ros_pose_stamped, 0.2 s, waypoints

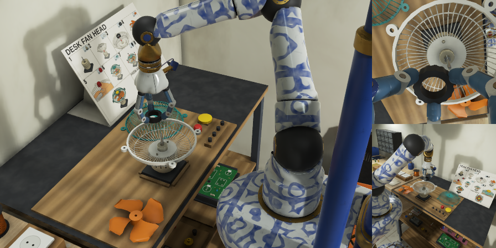R 477 -48 208, 1 1 -100, -73 69 0, 40, tips 0 -28 145, 24 14 146, -25 14 146. Base. Camera -107 801 960, 39 -69 -61, -88 -47 -4
pose: {position: {x: 0.4775, y: -0.0479, z: 0.2080}, orientation: {x: -0.395, y: 0.919, z: 0.003, w: 0.009}}
gripper: {position: 0.0401}
thumb: {thumb_x: 0.0000, thumb_y: -0.0280, thumb_z: 0.1455}
index: {index_x: 0.0236, index_y: 0.0139, index_z: 0.1457}
middle: {middle_x: -0.0250, middle_y: 0.0143, middle_z: 0.1455}
base: {forward: 0.0000, left: 0.0000, turn_left: 0.000}

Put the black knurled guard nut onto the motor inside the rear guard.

pose: {position: {x: 0.4623, y: -0.0424, z: 0.2078}, orientation: {x: -0.489, y: 0.872, z: 0.004, w: 0.009}}
gripper: {position: 0.0256}
thumb: {thumb_x: 0.0000, thumb_y: -0.0040, thumb_z: 0.1345}
index: {index_x: -0.0074, index_y: -0.0031, index_z: 0.1277}
middle: {middle_x: 0.0046, middle_y: -0.0041, middle_z: 0.1275}
